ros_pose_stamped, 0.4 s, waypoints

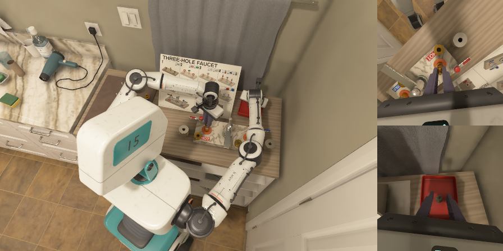R 772 -139 57, 52 7 -85, 13 -99 -1, 40. L 490 -11 109, 0 0 -100, 20 98 0, 14. Base. Camera -54 -275 1115, 41 29 -86, 56 -83 -1
right_pose: {position: {x: 0.7720, y: -0.1386, z: 0.0575}, orientation: {x: -0.960, y: -0.060, z: -0.272, w: 0.020}}
right_gripper: {position: 0.0400}
left_pose: {position: {x: 0.4898, y: -0.0111, z: 0.1088}, orientation: {x: 0.101, y: 0.995, z: 0.001, w: 0.001}}
left_gripper: {position: 0.0135}
base: {forward: 0.0000, left: 0.0000, turn_left: 0.000}

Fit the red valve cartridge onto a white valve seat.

right_pose: {position: {x: 0.7289, y: -0.1549, z: 0.1095}, orientation: {x: -0.968, y: 0.014, z: -0.251, w: 0.016}}
left_pose: {position: {x: 0.4897, y: -0.0106, z: 0.0882}, orientation: {x: 0.100, y: 0.995, z: 0.001, w: 0.001}}
left_gripper: {position: 0.0000}
